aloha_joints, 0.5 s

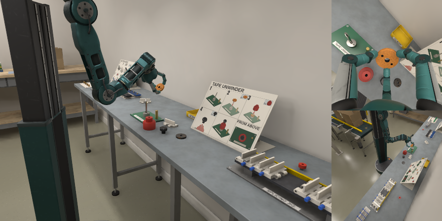R joints -33 6 121 49 -92 78, 392 331 239, 48 51 -71, 73 -69 0, 50, tips 0 -33 152, 30 17 152, -29 17 152. Torso joints 833. Base. Camera 345 -1020 517, 6 95 -30, 100 -6 0
[-0.578, 0.106, 2.117, 0.851, -1.601, 1.354, 0.34, 0.000, -0.033, 0.152, 0.030, 0.017, 0.152, -0.029, 0.017, 0.152, 0.833, 0.000, 0.000, 0.000]

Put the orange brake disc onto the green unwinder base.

[-0.574, 0.106, 2.118, 0.854, -1.604, 1.353, 0.24, 0.000, -0.006, 0.141, -0.001, 0.002, 0.138, 0.002, -0.004, 0.134, 0.833, 0.000, 0.000, 0.209]
